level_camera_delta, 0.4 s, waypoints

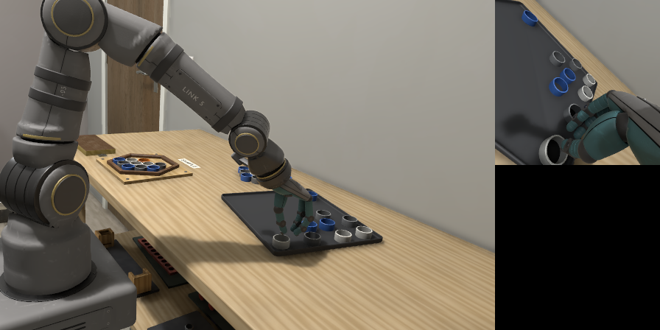R 114 333 724, 0 100 0, 94 0 33, 11, tips 12 28 104, 18 51 105, 4 51 106. Base. Camera 374, 3 28 96, 100 -10 0

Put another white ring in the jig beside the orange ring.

R500512501t500500500i500500500m500499500 B500500500
